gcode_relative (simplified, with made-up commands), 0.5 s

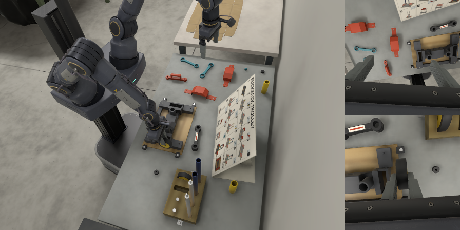R 488 -128 138, 17 5 -98, 26 -96 0, 20. L 517 257 402, 0 0 -100, 0 -100 0, 110. Base. Camera 905 -533 1095, -39 46 -80, 84 54 -10

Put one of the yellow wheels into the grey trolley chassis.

T1 G91 G1 X-46.8 Y42.9 Z-20.7 A-0.3 B1.5 C0.0 S0.0
T2 G91 G1 X-0.1 Y0.4 Z-0.1
